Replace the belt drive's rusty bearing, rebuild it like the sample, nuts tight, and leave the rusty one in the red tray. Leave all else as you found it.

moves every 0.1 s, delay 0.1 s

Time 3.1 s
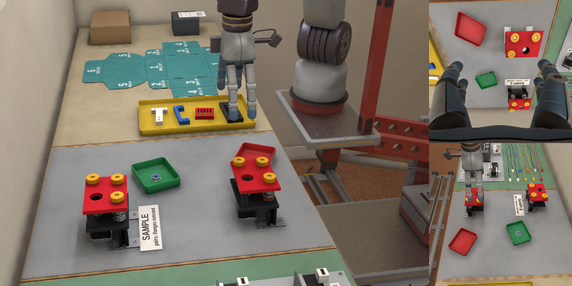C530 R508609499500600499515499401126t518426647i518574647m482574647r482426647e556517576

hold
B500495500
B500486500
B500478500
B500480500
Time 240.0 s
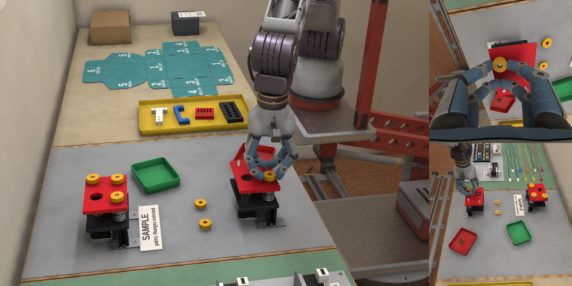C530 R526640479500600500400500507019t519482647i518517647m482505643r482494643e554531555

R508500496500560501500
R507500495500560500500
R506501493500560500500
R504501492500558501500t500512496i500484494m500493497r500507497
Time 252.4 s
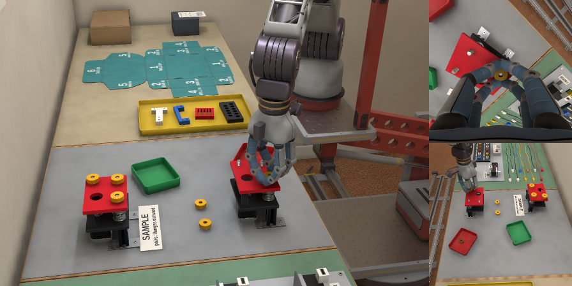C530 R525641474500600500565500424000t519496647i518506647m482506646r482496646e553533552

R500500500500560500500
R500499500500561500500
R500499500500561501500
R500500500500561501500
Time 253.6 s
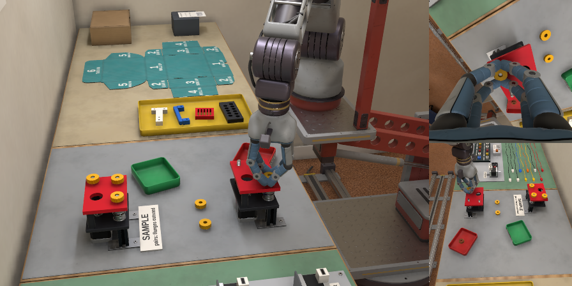C530 R525641474500600500407500536000t519496647i518505647m482506646r482496646e553533552

R500500500500561501500
R500500500500560501500
R499500500500558501500t499516491i500476486m500478487r500522487
R499500500500550500500t499509495i500485492m500487493r500513493
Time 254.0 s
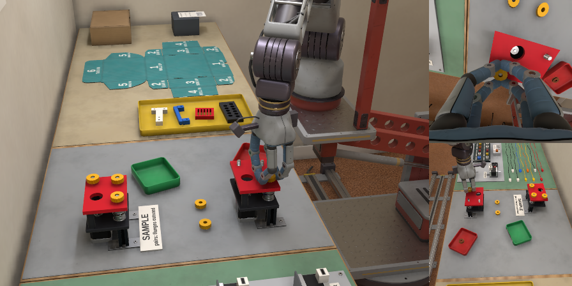C530 R525641474500600500468500595000t519496647i518506647m482506646r482496646e553533552

R500499500500537500500t499497498i500500497m500500498r500499498
R500499501500520500500t500491500i500509500m500508501r500490501
Rt500491500m500508501r500490501
Ri500508501
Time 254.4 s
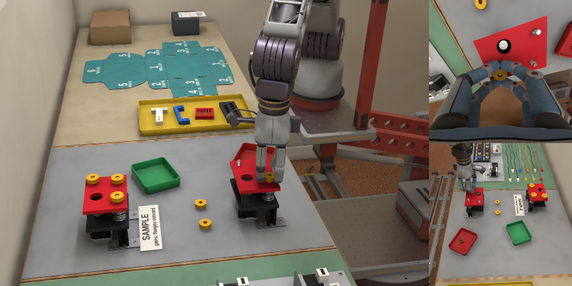C530 R525641474500600500513500599003t518490646i518509646m482509646r482491646e553533552

Rr500495500
R500501500500495500500r500499500
R500501500500481500500
R500500500500466500500
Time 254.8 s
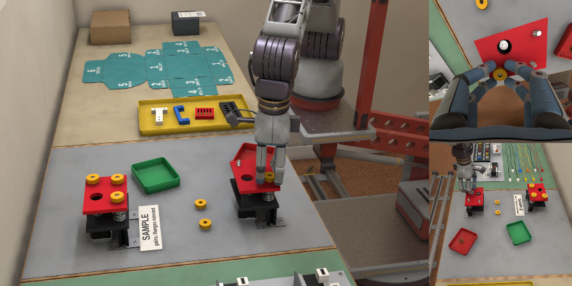C530 R525641474500600500507500600014t518485646i518515647m482514647r482485647e553533552

R500500500500453500500
R500500500500444499500
R500500500500440499500
R500500500500440500500
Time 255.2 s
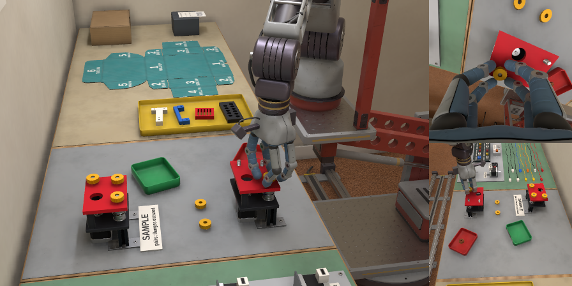C530 R525641474500600500440500580014t518485646i518515647m482514647r482485647e553533552

R500500500500440500500
R500500500500439499500
R500500500500439499500
R500500500500440499500
